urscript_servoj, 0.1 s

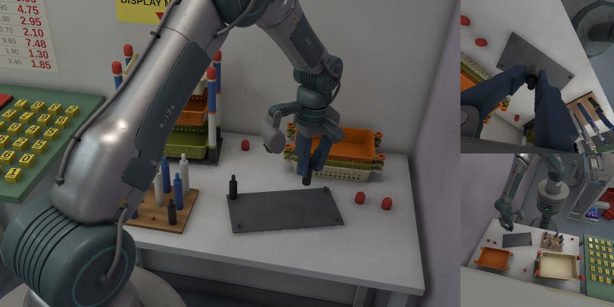R joints 13 42 93 1 45 -64, 609 -131 163, -1 1 -100, -77 64 1, 19. Torso joints 253. Base. Camera -262 -369 849, 73 36 -59, 45 -89 1
servoj([0.2263, 0.7352, 1.6318, 0.0103, 0.7791, -1.1122])
rq_move(200)
set_torso([0.253])
set_base([0.000, 0.000, 0.0000])

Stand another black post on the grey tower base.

servoj([0.2824, 0.8291, 1.5079, 0.0044, 0.8020, -1.1540])
rq_move(226)
